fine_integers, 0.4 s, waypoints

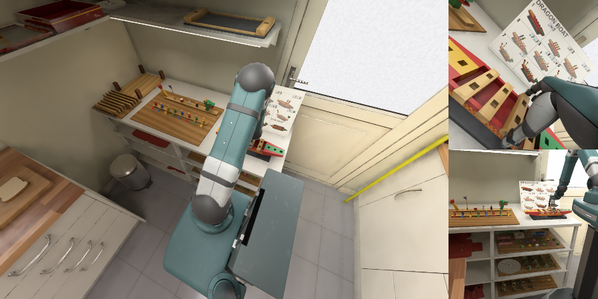R 65 -518 901, -3 -2 -100, 2 -100 2, 63, tips 15 -6 124, 16 99 126, 6 45 63. Base. Head -65 55. Camera -30 107 1671, 24 -52 -82, -91 -42 0
6510,-51842,90149,31184,336,-456,6299,1509,-629,12418,1626,9851,12605,644,4487,6251,0,0,0,-11343,9611

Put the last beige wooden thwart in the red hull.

6309,-51834,89919,31380,342,-447,4774,1526,1054,12640,1566,8263,12868,644,4490,6242,0,0,0,-11341,9611
